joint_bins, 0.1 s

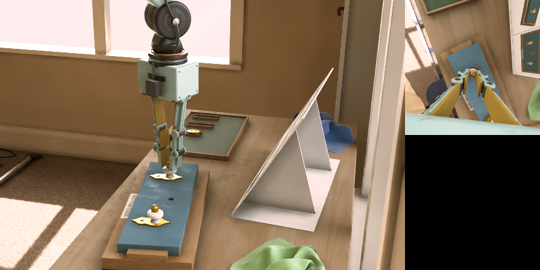R joints -18 37 124 1 19 -30, 625 193 104, 0 1 -100, 73 -69 0, 22. Torso joints 155. Base. Camera 558 -1182 705, 10 92 -37, 99 -10 1

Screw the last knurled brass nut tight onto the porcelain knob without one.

128 128 128 128 128 97 31 128 128 128 128
